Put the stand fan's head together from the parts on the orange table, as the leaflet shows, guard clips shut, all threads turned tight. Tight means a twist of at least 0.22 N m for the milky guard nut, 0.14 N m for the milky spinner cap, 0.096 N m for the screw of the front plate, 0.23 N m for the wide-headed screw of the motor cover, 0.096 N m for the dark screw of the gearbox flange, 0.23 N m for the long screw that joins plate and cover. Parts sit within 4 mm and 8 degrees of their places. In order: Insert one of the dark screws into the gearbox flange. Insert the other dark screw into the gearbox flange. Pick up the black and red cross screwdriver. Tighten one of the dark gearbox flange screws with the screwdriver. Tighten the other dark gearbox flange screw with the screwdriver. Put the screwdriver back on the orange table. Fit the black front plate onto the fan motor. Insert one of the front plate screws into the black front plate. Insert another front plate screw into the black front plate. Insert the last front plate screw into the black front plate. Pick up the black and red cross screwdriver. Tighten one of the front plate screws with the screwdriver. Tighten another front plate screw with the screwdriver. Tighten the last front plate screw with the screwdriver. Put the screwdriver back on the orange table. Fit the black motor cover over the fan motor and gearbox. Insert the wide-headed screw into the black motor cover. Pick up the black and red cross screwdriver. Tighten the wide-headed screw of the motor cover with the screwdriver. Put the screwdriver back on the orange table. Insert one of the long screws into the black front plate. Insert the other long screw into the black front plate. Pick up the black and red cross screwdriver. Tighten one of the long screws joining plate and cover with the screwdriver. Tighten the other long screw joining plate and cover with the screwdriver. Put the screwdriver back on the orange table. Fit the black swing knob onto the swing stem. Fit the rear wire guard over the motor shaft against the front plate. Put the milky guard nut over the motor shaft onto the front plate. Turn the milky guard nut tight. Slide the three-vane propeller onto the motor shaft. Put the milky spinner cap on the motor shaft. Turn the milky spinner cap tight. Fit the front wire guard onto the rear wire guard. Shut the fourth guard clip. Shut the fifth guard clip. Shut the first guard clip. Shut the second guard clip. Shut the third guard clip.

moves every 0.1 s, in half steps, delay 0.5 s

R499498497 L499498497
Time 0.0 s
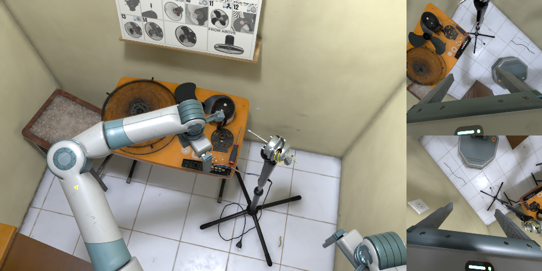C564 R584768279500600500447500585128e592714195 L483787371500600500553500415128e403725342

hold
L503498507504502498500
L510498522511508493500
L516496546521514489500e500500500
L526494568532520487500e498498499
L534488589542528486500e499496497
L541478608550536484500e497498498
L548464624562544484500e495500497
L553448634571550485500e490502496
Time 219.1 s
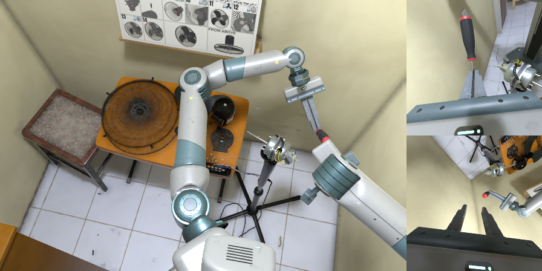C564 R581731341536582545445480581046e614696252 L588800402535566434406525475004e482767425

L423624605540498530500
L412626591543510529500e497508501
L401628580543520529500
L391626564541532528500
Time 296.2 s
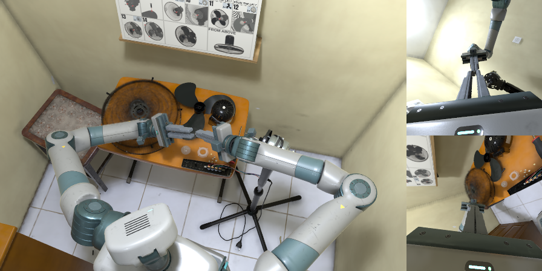C564 R484811403439559552518575436001e601768329 L478813404579450465519575437013e355813391

L525488487
L526488485
L519490488
hold
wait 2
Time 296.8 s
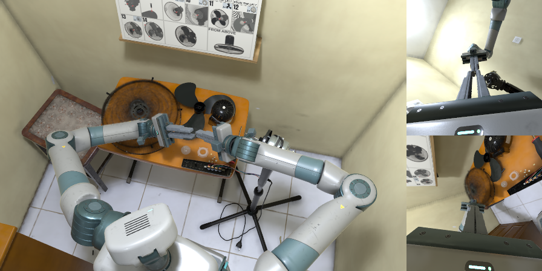C564 R484812403439559552518575436001e601768329 L479813403579450465519575436013e356813392

hold
hold
hold
hold
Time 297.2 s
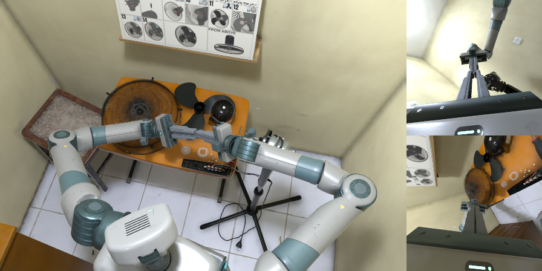C564 R484812403439559552518575436001e601768329 L482812402579450464518575436013e357813392

L505494496
L509492494
L511490493
L513490491
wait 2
L509492494
hold
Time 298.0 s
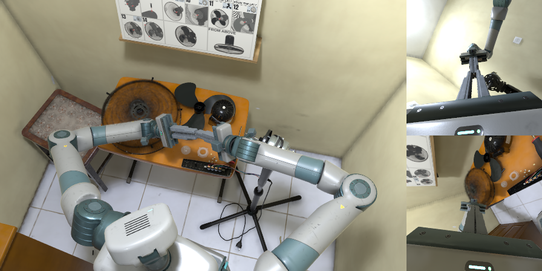C564 R484811403439559552518575436001e601768328 L483811402579450464518575436013e357813392

hold
L503494495
L500496496
L497498498
L496500500
hold
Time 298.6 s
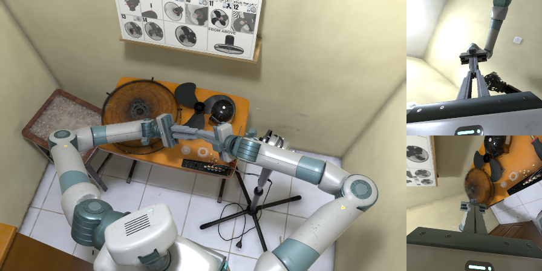C564 R485811403439559552518575436001e601768328 L483811401579450464518575436013e357813392

hold
hold
hold
L499500497
L498500499
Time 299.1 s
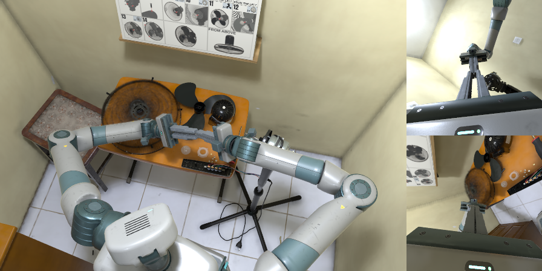C564 R484811403439559552518575437001e601768328 L482811402579450464518575436013e357813392

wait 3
L499498497
L499500497
hold
hold
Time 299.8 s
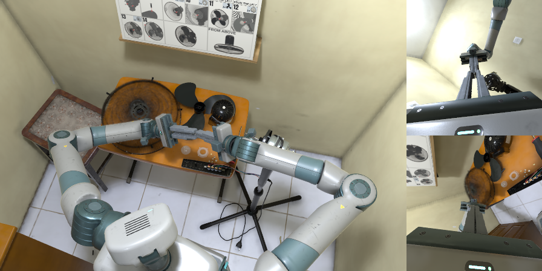C564 R484812403439559552518575436001e601768329 L482811402579450464518575436013e357813392

hold
hold
L502496497
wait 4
L501498498502500501497
L501498498502500501497
L499498497500500500497
hold
L499498497500500500497
hold
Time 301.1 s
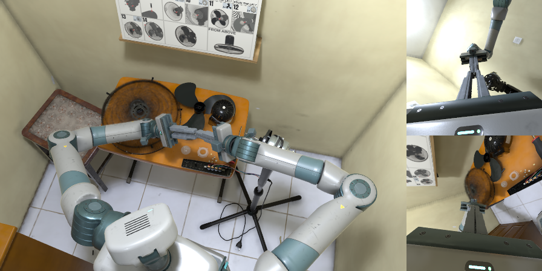C564 R484812403439559552518575436001e601768329 L482811402579450464518575436013e357813392

hold
L501498498500500500506
hold
hold
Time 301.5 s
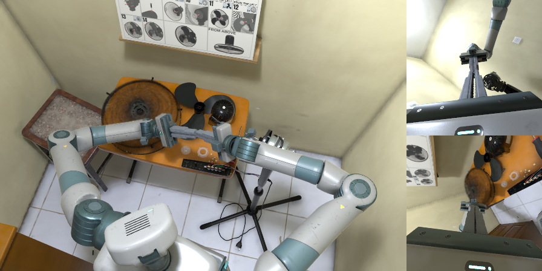C564 R484812403439559552518575437001e601768329 L482811402579450464518575436005e357813392

hold
hold
R500498496500500500512
hold
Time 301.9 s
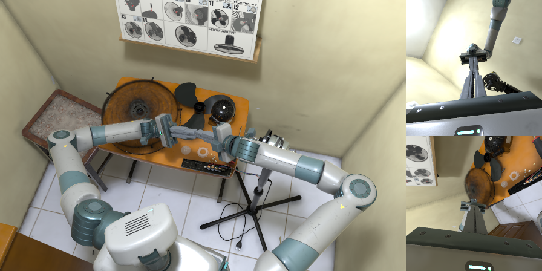C564 R484812403439559552518575437001e601768329 L482811402579450464518575436005e357813392

hold
hold
hold
hold
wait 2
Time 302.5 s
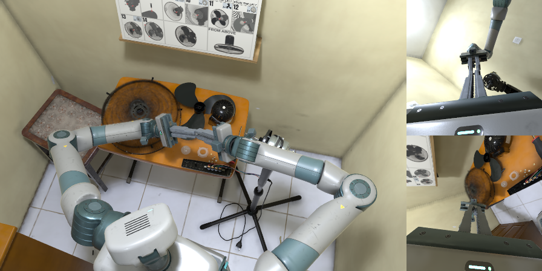C564 R484812403439559552518575436013e601768328 L482811402579450464518575436005e357813392

R499496497
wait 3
R521486489501498498500 L511510509511500502500
R542474482503496492520 L527522521522500507500
R565460482511482471500e527416460 L571526530538498512500
R579454486519468451520e516380463 L616526533552496516500
R585452492525454433500 L649522537559496518500
R586454495526444424519 L664520539566494520500e634460572
R588456496524438420500 L669518539567494521500e639448568
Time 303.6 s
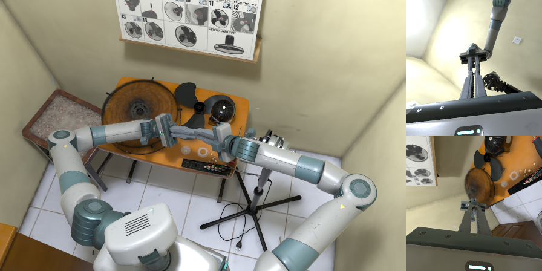C564 R485811402439560552519575437019e602766327 L482812403579451463518576438005e359813393

R587458493522430419519 L666516536567494518500e640442559
R588462491518426422500 L652512517554494515500
R592464489513420426518 L635508495538496512500
R594472486508416430500 L617504472522496507500
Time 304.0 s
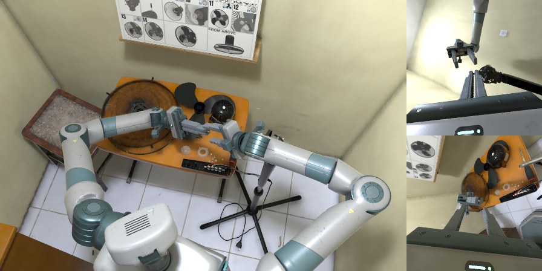C564 R497804401447569549548572450068e604748321 L500817408582468453512591460005e375811402

R598478483502414433503 L596500459
R603488479496412439500 L566498466
R606496477489410441500 L535496477
R611506473482408449500
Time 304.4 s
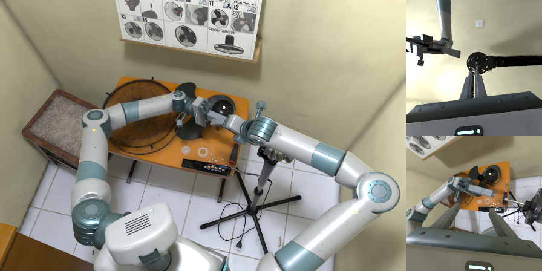C564 R513797400466585540590542488109e602735319 L528820413585494448504600495005e396803410

R615514470477408453500
R617522467473408460500e496510510
R616530466470412465500
R591546472475430472500
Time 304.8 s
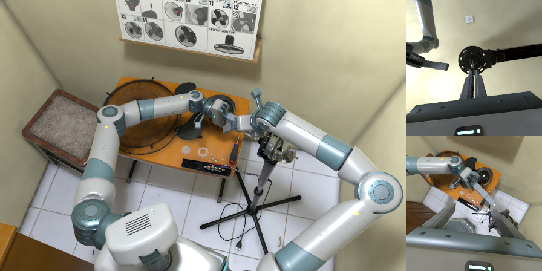C564 R527795398479594529595513527112e601731318 L540820408586497449503600499005e405803411

R562560480483454482500
R531552489
R513532494496490495500
hold
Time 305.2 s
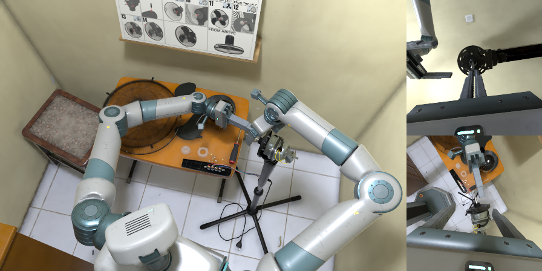C564 R545797393494599510572497569112e601733319 L541820407586498449503600499005e405804411

hold
R499500497
hold
hold
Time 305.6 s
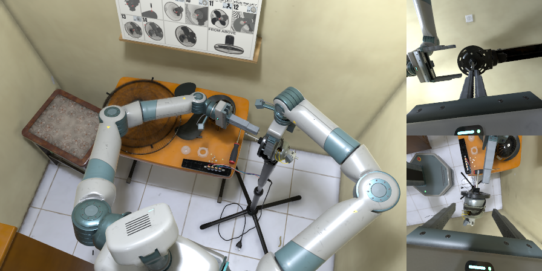C564 R555806391502600500552499585112e601737320 L541820408586498449503600499005e405804411

hold
L498498499
hold
hold
R498520499 L506498494
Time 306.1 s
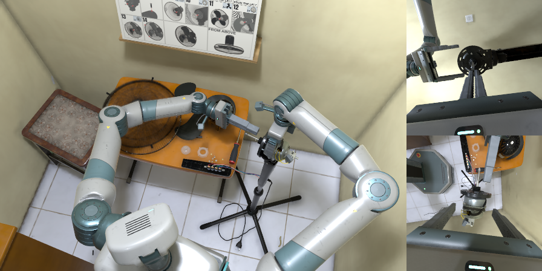C564 R555807390502600499551499586112e601737320 L541820408586497449503600499005e405804411

R500540500500498500500 L514498490
R501558498 L518498486500502500500
R501562498 L521498485
R499564497 L521498485
R499560497 L518496486
R499544497
hold
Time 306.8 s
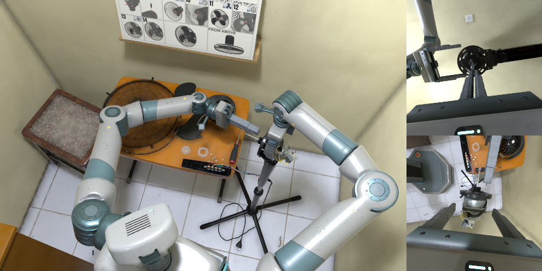C564 R555812391503600499551499586112e602740321 L542820407586497449503600499005e406804411

L502498497
R498502499500500500460
R498500499500500500460
R498498499500500500460
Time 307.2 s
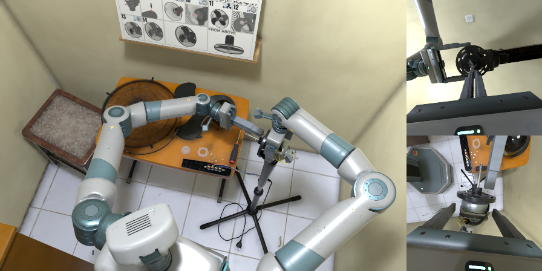C564 R555821391502600499550499586112e603745322 L545820405586497448503600499005e409804411

R498498499500500500460
R498498499500500500490
R498498499500500500490
R498498499500500500490
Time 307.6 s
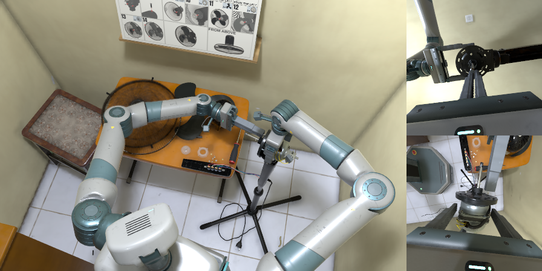C564 R555823390502600499550499586081e603746322 L546820405586497448503600499005e409804411

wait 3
L500498496
L503498495
hold
L502498497
hold
hold
L502496497
L505496496
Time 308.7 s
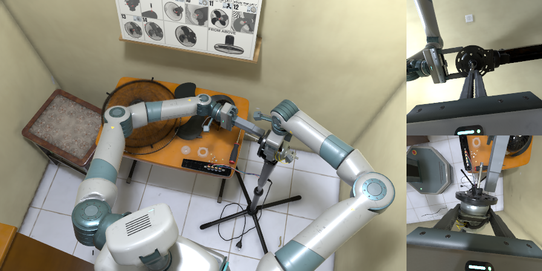C564 R555823390502600499550499586082e603746322 L546820404586497448503600499005e410804411

hold
hold
hold
hold
L502498497
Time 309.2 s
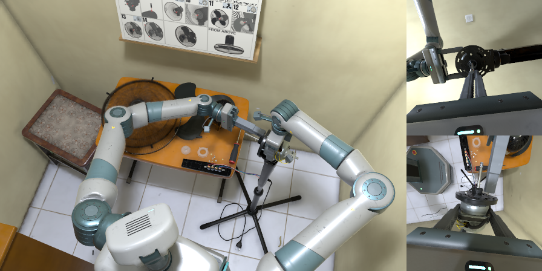C564 R555823390502600499550499586082e603746322 L547820404586497448503600499005e410804411

L506498494
L507498493
L507498493
hold
L502496497
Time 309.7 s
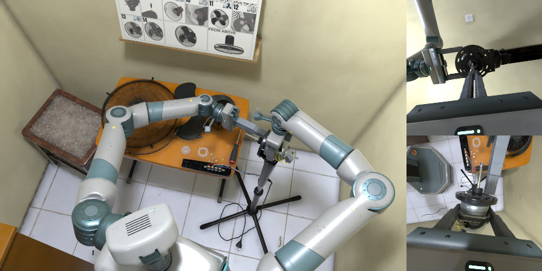C564 R555823390502600499550499586082e603746322 L547820404586497448503600499005e410804411

hold
hold
L498496499
L496496500
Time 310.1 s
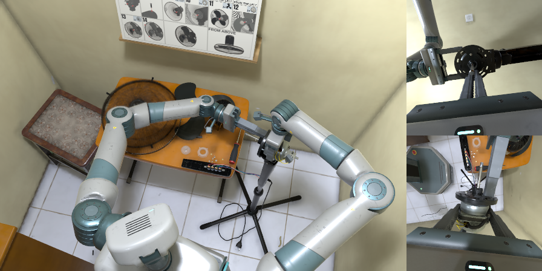C564 R555823390502600499551499586082e603746322 L548820403586498448502600499005e411804411

hold
hold
L494496501
hold
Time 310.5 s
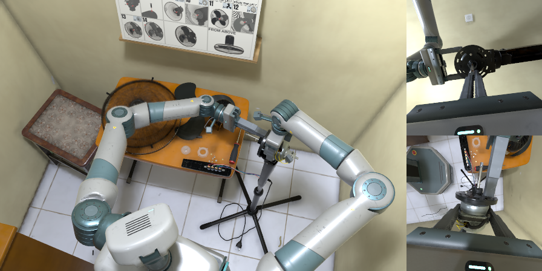C564 R555823390502600499551499586082e603746322 L548820403586498448502600499005e411804411

L494496501
hold
hold
R499498497500500500522 L497496501500500500510
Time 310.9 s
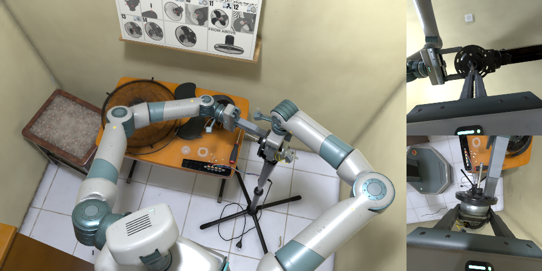C564 R555823390502600499550499586082e603746322 L548820403586498448502600500005e411804411

Re500498500 L498496499500500500508
L499498497
hold
hold
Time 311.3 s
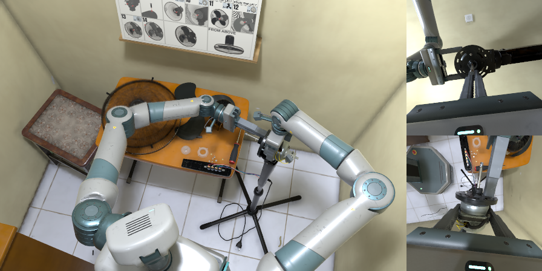C564 R555823391502600499550499586082e603746322 L548820403586498448502600500005e411804411

hold
L499498497
hold
R498498499
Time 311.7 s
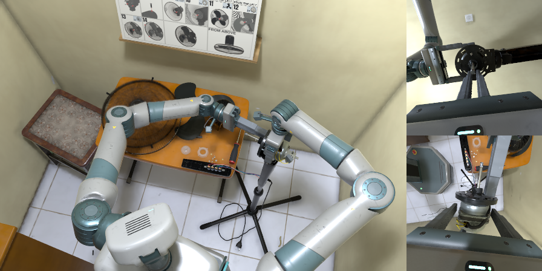C564 R555823390502600499550500587104e603745322 L548819403586498448502600499013e411804411

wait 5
R498498499
hold
hold
R496458500 L472498515
R496418500 L443498531e463490503
R496382500 L414492548495500504500e442478506
R492370497500500500497 L398482554486502508500
R483370497496502502500 L385462563471504517500
R466384493491506506500 L376442566451504526500
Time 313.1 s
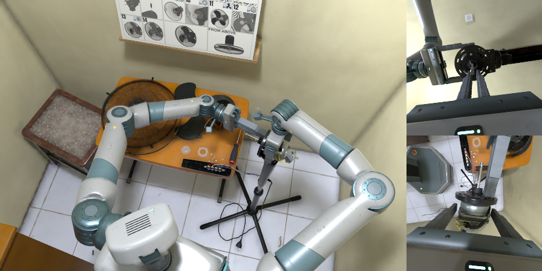C564 R555823391502600499550500586104e603745322 L548820403586498448502600499013e411804411

R425432488482512514486e457470539 L365430565431506535500
R383484484469520523471e446498563 L355432558416508540500
R351528482461528528500e436524583 L348446547402510540500
R341550483457534527484 L345464537390512540500
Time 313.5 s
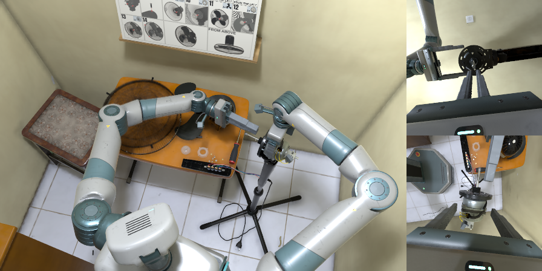C564 R555806391502600499550499586101e601736320 L536818411586498448500600495013e400800412

R339564487457540523500 L347488518382516537500e416496476
R343570491460544515483 L352508499379520535500e424508474
R351582497462548507500 L360532479381526532500
R362592506468550499484 L366548466382528530500
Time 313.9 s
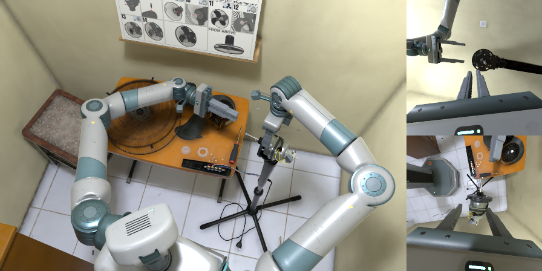C564 R543796389493599489556513582072e594733328 L515809421585495447481590460013e385790412

R376606514475552491500 L373564454382532527500
R392618522483552485489 L377572447382534527500
R411632529494548480500 L381582438383536526500e452548460
R431644535504544474497 L390582438389534523500e458544462
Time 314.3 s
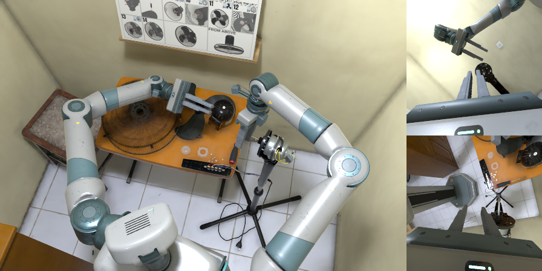C564 R518806388478593470569537563039e582740342 L491807424583479449461543419013e371790408

R454654540512534472500 L419562452419526516500
R474658542521526471500
R491662544529514473500e438544532 L482512487
R507662545536504473500
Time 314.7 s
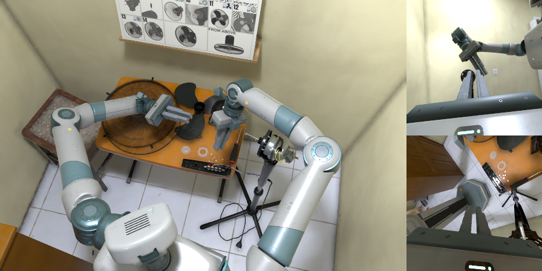C564 R498823391473589464585540535012e570749352 L470817418580461455445480419013e361797401

R517662544539492475500
R524658541539482475500 L500498496500500500500
R522644533533480481500
R518624523525484487500
